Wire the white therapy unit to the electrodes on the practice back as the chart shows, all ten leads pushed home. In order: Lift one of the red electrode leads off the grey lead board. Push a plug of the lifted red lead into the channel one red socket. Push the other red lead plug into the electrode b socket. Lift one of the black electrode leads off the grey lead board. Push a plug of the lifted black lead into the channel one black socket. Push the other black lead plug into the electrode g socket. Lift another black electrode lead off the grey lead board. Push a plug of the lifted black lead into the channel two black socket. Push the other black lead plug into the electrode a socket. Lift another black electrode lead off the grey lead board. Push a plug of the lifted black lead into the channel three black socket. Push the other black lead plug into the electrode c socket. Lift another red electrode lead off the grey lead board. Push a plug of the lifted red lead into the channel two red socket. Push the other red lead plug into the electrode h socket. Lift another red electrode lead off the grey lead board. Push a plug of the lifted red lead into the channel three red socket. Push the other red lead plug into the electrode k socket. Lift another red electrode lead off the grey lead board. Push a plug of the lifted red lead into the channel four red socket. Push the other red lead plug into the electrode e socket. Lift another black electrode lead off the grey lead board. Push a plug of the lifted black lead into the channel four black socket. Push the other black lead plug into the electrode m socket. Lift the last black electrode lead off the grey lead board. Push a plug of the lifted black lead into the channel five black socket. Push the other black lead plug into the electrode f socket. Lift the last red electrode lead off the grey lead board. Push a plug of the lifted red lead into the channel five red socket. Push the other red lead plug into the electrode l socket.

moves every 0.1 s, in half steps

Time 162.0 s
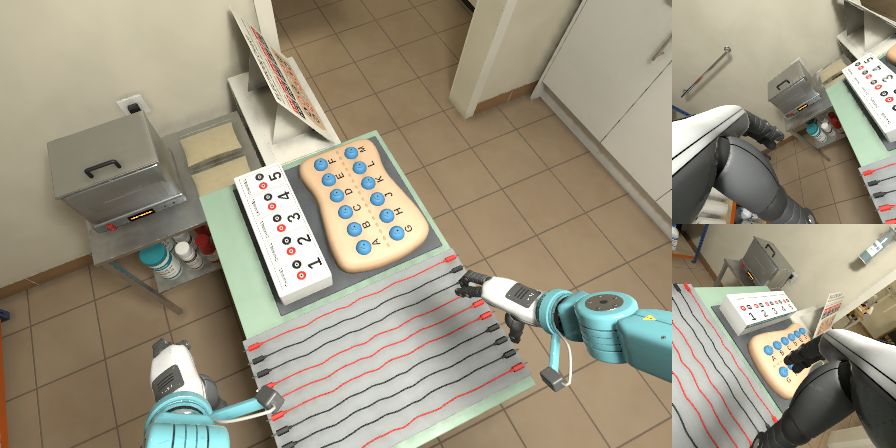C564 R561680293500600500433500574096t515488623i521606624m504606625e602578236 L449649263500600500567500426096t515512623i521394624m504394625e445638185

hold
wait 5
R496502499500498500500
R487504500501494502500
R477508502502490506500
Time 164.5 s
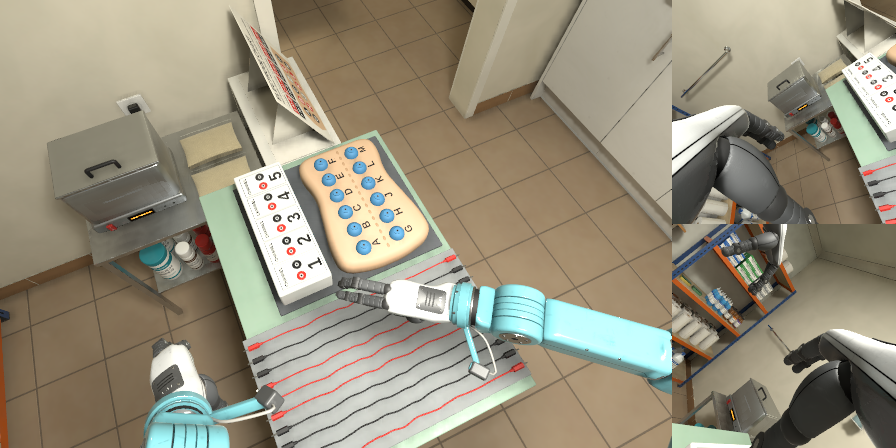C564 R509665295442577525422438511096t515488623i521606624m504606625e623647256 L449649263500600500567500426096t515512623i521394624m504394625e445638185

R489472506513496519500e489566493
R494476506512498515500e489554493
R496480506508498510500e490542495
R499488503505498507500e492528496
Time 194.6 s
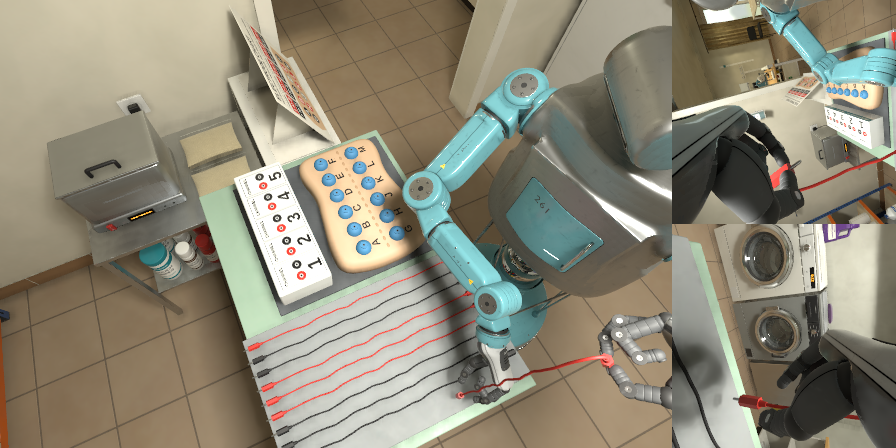C564 R564739266450580466554499416017t515524625i516569625m506544574e546705367 L573629266416554494507500400001t518466606i520444608m506455563e638666242

R484538491
R487534492
R489526493
R494516496
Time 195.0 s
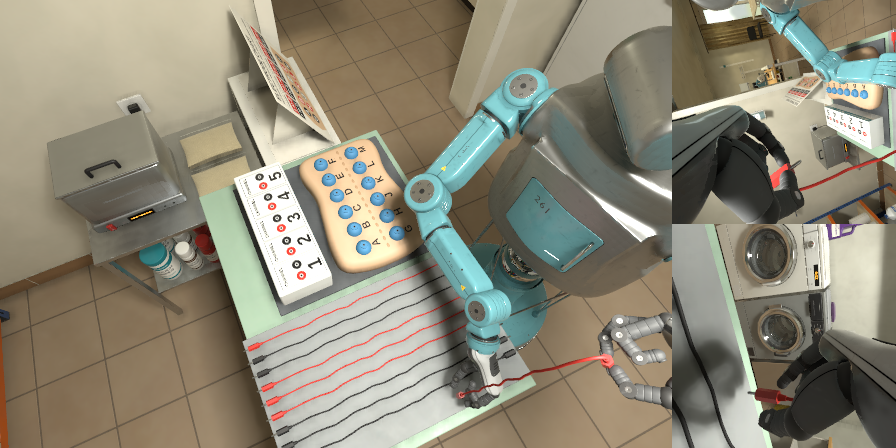C564 R561745265450580466554499416017t515524625i516569625m506544574e547708368 L573629266416554494507500400001t518466606i520444608m506455563e638666242

hold
hold
hold
R503500501500502500500t500507499i500497500
R504502501
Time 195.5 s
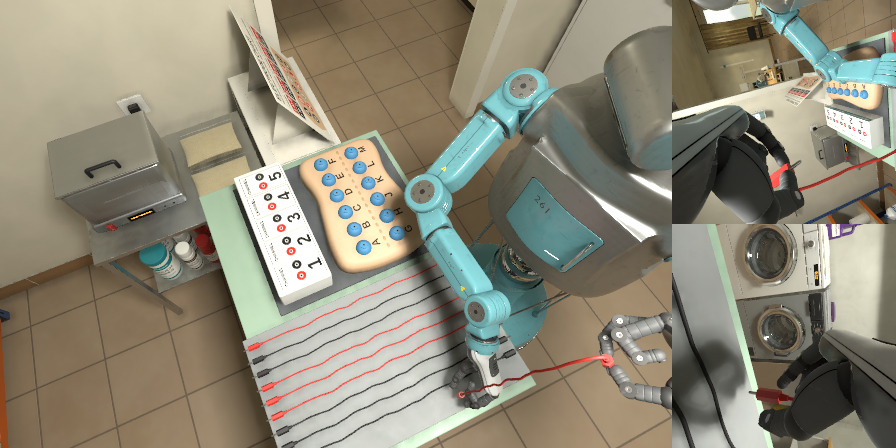C564 R561746265450580467554499416016t515525625i516569625m506544574e547708368 L573629266416554494507500400001t518466606i520444608m506455563e638666242

R504502501500502500500t500506500
R503500501t500504500i500497500
Rt500503500i500497500
Rt500504500i500497500
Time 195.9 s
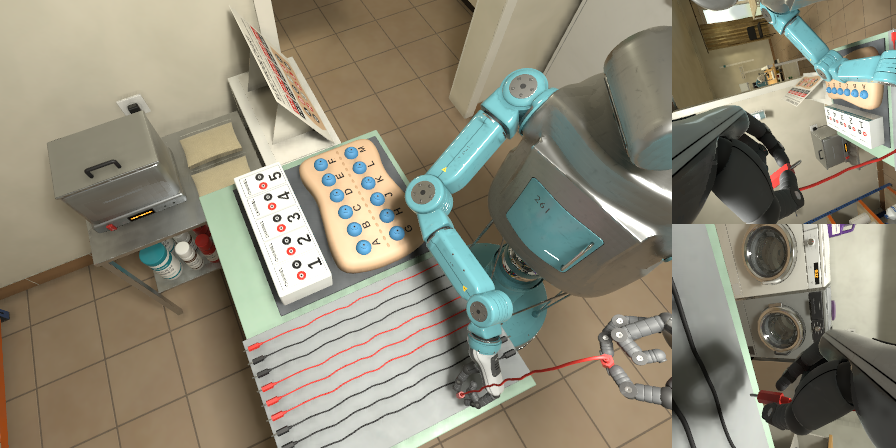C564 R562746265449580467553499415008t515532624i516566625m506544574e548709368 L573629266416554494507500400001t518466606i520444608m506455563e638666242

Rt500504500i500496500
Rt500504500
Rt500503500i500496500 Lt502492497
Ri500496500
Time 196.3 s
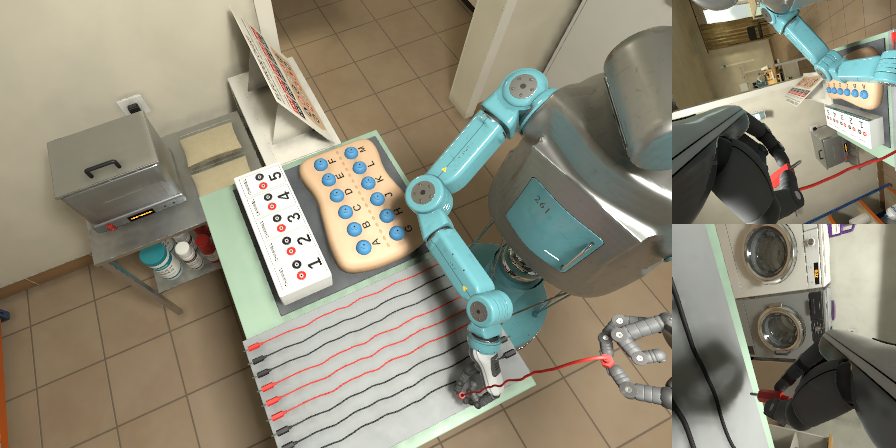C564 R562746265449580467553499415002t516536624i516562625m506544574e547709368 L573629266416554494507500400001t518466606i520444608m506455563e638666242

Ri500496500
Rt500504499i500497499
Rt500511496i501492497m500500497
Rt501517494i502486495
